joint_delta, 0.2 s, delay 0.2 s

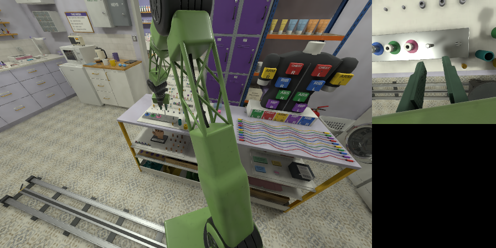R joints -12 29 110 -20 27 49, 828 119 979, 29 -10 -95, -36 -93 -1, 29. Torso joints 564. Base. Head -16 40. Camera 22 172 1495, 74 -21 -64, -27 -96 0

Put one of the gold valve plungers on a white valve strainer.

R553505511695617330500 B500500500 E500500
